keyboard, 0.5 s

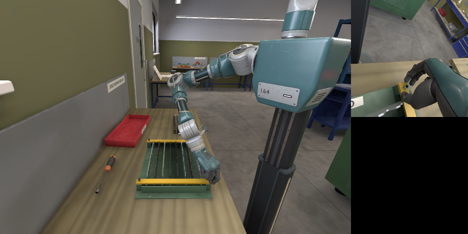R 148 491 534, -2 100 2, 76 2 -65, 21, tips 15 29 124, 23 65 125, 6 65 125, -10 40 66, -22 39 59. Base. Camera 553, 1 38 93, 100 -2 0

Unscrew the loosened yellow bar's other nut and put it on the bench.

> d1 s1 e44
